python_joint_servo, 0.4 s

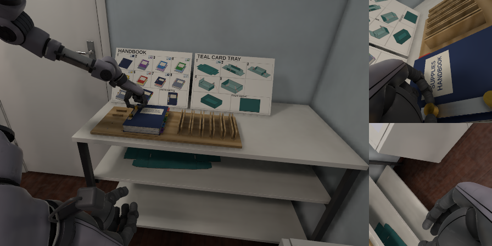R joints -39 19 122 49 -51 95, 273 -207 183, 37 90 -23, 26 -34 -91, 16, tips 15 31 124, 22 62 125, 5 62 125, -12 63 122, -31 63 109. L joints -24 27 88 22 -27 7, 314 454 54, 0 1 -100, -100 -8 0, 5, tips 15 -32 108, 22 -59 109, 5 -45 63, -12 -42 56, -28 -40 51. Torso joints 674. Base. Camera 297 -485 491, 23 85 -48, 97 -23 5
right.servo_j([-0.683, 0.337, 2.133, 0.850, -0.883, 1.666])
right.gripper.move(0.016)
right.move_thumb(0.015, 0.031, 0.124)
right.move_index(0.022, 0.062, 0.125)
right.move_middle(0.005, 0.062, 0.125)
right.move_ring(-0.012, 0.063, 0.122)
right.move_little(-0.031, 0.063, 0.109)
left.servo_j([-0.424, 0.470, 1.536, 0.387, -0.471, 0.126])
left.gripper.move(0.005)
left.move_thumb(0.015, -0.032, 0.108)
left.move_index(0.022, -0.059, 0.109)
left.move_middle(0.005, -0.045, 0.063)
left.move_ring(-0.012, -0.042, 0.056)
left.move_little(-0.028, -0.040, 0.051)
torso.move(0.674)
base.move(0.000, 0.000, 0.000)

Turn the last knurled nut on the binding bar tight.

right.servo_j([-0.685, 0.338, 2.134, 0.850, -0.882, 1.668])
right.move_thumb(0.016, 0.031, 0.124)
right.move_index(0.022, 0.063, 0.125)
right.move_middle(0.005, 0.062, 0.126)
left.servo_j([-0.315, 0.652, 1.451, 1.278, -0.729, -1.049])
left.gripper.move(0.000)
left.move_thumb(0.016, -0.042, 0.103)
left.move_index(0.021, -0.049, 0.104)
left.move_ring(-0.012, -0.042, 0.057)
left.move_little(-0.027, -0.040, 0.051)
